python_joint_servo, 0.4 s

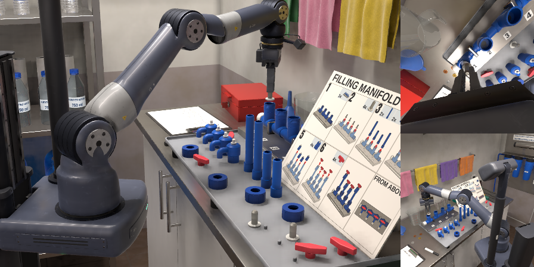R joints -48 58 23 0 99 54, 479 471 201, 0 -1 -100, -9 -100 1, 12. Torso joints 532. Base. Camera 473 -1126 580, -12 94 -31, 99 13 -1
arm.servo_j([-0.843, 1.012, 0.408, 0.000, 1.726, 0.935])
arm.gripper.move(0.012)
torso.move(0.532)
base.move(0.000, 0.000, 0.000)

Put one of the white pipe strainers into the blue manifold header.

arm.servo_j([-0.850, 1.050, 0.350, 0.002, 1.743, 0.942])
arm.gripper.move(0.000)
